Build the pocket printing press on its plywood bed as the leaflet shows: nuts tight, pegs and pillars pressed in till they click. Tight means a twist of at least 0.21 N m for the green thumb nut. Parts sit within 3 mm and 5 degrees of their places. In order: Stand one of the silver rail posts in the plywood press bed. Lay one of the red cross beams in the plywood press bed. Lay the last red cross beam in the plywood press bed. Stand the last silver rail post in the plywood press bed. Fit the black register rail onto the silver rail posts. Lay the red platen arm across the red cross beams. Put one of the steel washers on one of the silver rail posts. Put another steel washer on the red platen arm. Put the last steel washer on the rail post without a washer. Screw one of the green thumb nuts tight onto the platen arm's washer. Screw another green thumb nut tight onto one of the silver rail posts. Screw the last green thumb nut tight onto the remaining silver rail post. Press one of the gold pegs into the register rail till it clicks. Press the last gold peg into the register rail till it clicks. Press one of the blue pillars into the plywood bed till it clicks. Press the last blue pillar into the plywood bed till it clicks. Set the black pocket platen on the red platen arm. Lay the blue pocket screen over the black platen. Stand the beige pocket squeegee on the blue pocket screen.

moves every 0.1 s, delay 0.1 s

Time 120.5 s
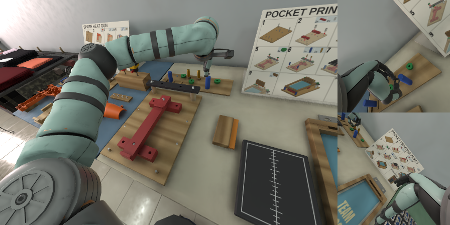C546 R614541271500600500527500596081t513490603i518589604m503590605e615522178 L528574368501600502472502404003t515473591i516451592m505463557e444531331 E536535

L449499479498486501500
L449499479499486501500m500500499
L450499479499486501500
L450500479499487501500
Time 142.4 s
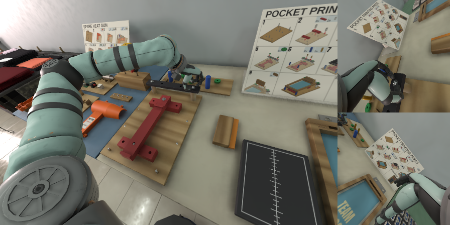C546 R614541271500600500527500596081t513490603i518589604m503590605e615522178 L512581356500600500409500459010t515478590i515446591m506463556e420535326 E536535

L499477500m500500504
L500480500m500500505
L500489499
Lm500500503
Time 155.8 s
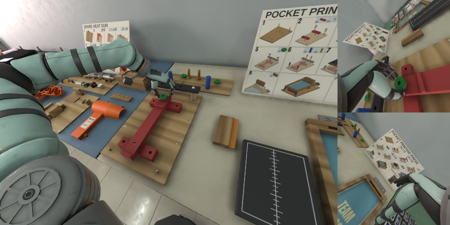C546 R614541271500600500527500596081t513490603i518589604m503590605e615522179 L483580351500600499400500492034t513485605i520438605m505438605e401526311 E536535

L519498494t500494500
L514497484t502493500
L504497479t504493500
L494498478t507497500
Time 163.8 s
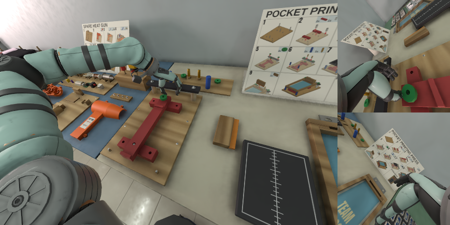C546 R614541271500600500527500596081t513490603i518589604m503590605e615522178 L490581352500600500400500492032t508483604i520438605m505438605e405525314 E536535

L492498480t506501501
L484498489t504504501
L481499499t502505501
L483500508t499508501
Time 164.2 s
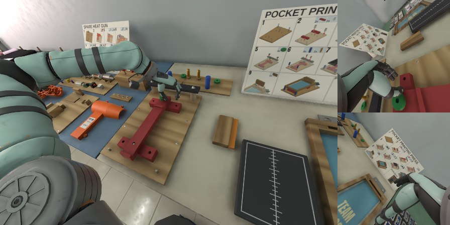C546 R614541271500600500527500596081t513490603i518589604m503590605e615522179 L488580345500600500400500492025t515476604i520438605m505438605e400525311 E536535

L487500512t497507501
L489500509t492511501
L490500505500492500500t487515502
L491500504500472501500t485518502
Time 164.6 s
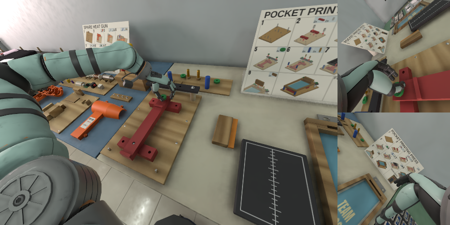C546 R614542271500600500527500596081t513490603i518589604m503590605e614522179 L483580348500600499400500492022t525473603i520438605m505438605e398525310 E536535

L493501504500457501500t483521502
L495501503501451500500t484519500
L500498500501450500500t496501500
L502497498501449500500t503494500
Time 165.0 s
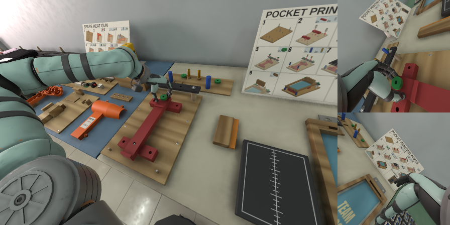C546 R614541271500600500527500596081t513490603i518589604m503590605e615522179 L481581349499600499420498440040t509491605i520438605m505438605e396525306 E536535

L502497498501449500500t504492500
L501497499501449500500t503495500
L500498500501449501500t502497500e539493528
L500499500501449501500
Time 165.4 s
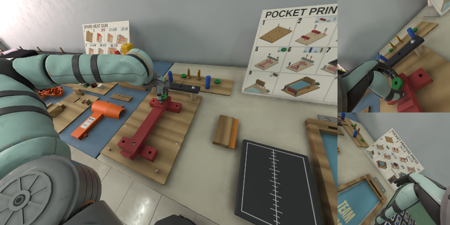C546 R614541271500600500527500596081t513490603i518589604m503590605e615522179 L481581349500600498475498403035t511486604i520438605m505438605e403525313 E536535

L500497499502457501500
L500497498502477502500
L500498499
hold
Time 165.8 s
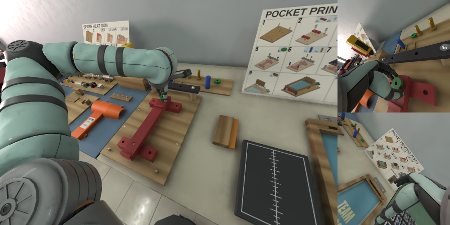C546 R614541271500600500527500596081t513490603i518589604m503590605e614522178 L481581349500600500541500409033t513484605i520438605m505438605e417521321 E536535

Lt500496500i500505500m500505500
Lt500495500
Lt500495500i500505500m500505500
Lt500498500i500505500m500505500
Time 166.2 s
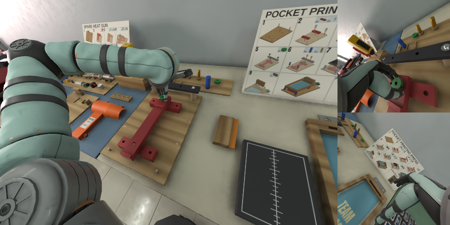C546 R614541271500600500527500596081t513490603i518589604m503590605e615522179 L481581349500600500542500409027t513481605i520441605m505442605e418521321 E536535

Lt500501500i500505500m500501500
Lt500498499i500501499m500502499
Lt501489498i499503499m500505498
Lt501484496i499505498m500507497
L500498498500506500500i499506498
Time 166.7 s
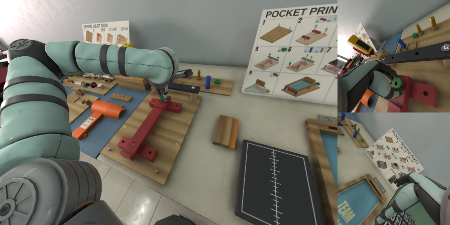C546 R614541271500600500527500596081t513490603i518589604m503590605e615522178 L481581349500600500542500409022t513479604i520445605m506444605e418521321 E536535

L499498499499521499500m499508497
L499498499499533499500
L499498499500537500500t499485496i499508498
L500498499501538500500t496483495i499509498m500508497
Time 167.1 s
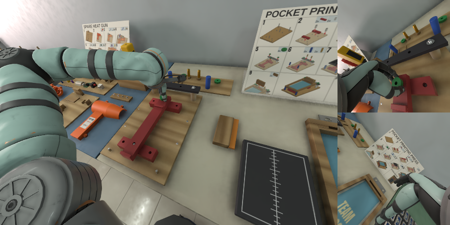C546 R614541271500600500527500596081t513490603i518589604m503590605e615522178 L481581349500600499508499400021t517478604i520444605m504445605e411523318 E536535

L500498499500539499500t494482494i499510497m501508497
L500498499500533499500t492482494
L500498499501518499500
Lt490482494
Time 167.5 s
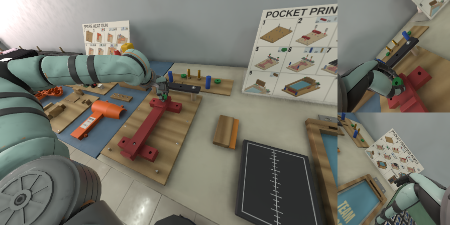C546 R614541271500600500527500596081t513490603i518589604m503590605e615522179 L481581349500600500462500407020t520478604i519444605m504446605e400525310 E536535

L501498499500502500500
hold
L502498498t492481494m500505498
L502498498499507500500
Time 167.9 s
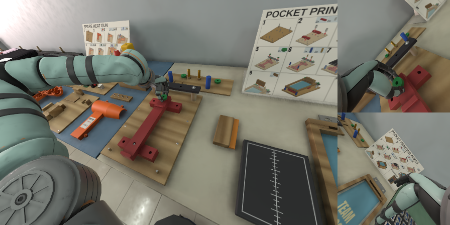C546 R614541271500600500527500596081t513490603i518589604m503590605e615522179 L481581349500600500457500410021t516479604i519444605m505447605e399525309 E536535

L501498498499522500500
L501498498500535500500
L502498497500540500500
L502498497500541500500
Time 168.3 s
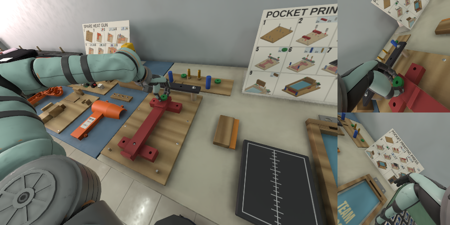C546 R614541271500600500527500596081t513490603i518589604m503590605e615522178 L481581349500600500433500425021t515479604i520443605m504447604e396525306 E536535

L502498497500542499500t491482494i499512497m502505498
L502498497499542499500
L501498498500541500500
L501498499500535500500
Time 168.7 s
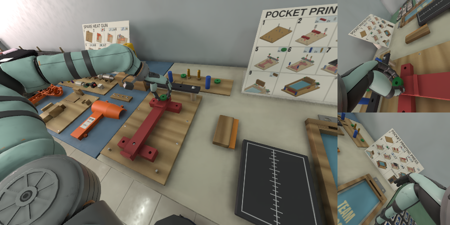C546 R614541271500600500527500596081t513490603i518589604m503590605e615522179 L481581349500600500403500477021t517479604i520444605m505446605e397526307 E536535

L501498497499520500500
L501498495499508500500t493481494m501503499
Lt501486496i499513496
Lt504487496
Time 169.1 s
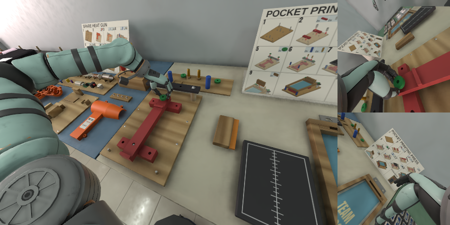C546 R614541271500600500527500596081t513490603i518589604m503590605e615522178 L481581349501600500400501509015t505474603i520444605m505449604e400526310 E536535

Lt502492498i499508498
Lt500499500i500501500m500501500
Lt499501500i500499500m500499500
Li500498500m500498500
Lt500501500i500498500m500497500
L500498495t500502500i500498500m500497500
